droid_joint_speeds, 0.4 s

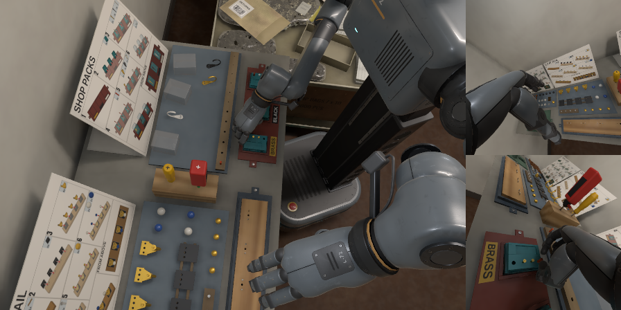R joints -20 24 -44 112 -11 -41 21, 366 -70 29, 6 2 -100, 87 48 7, 5, tips 17 31 108, 25 61 109, 6 44 74, -13 40 66. L joints 21 87 13 124 84 -91 39, 500 348 557, 0 0 -100, -100 0 0, 96, tips 17 13 122, 29 -106 123, 6 -107 125, -18 -107 121. Torso joints 813. Base. Camera 628 347 1097, -17 -32 -93, -94 34 6

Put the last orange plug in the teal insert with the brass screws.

[0.53, -0.23, -0.01, -0.24, 0.27, -0.38, -0.04, 0.94, 0.000, 0.000, 0.000, -0.001, 0.002, 0.000, 0.000, 0.000, 0.000, 0.000, 0.000, 0.000, 0.00, 0.00, -0.01, 0.00, 0.00, 0.00, 0.00, 0.00, 0.000, 0.000, 0.000, 0.000, 0.000, 0.000, 0.000, 0.000, 0.000, 0.000, 0.000, 0.000, 0.000, 0.000, 0.000, 0.000]
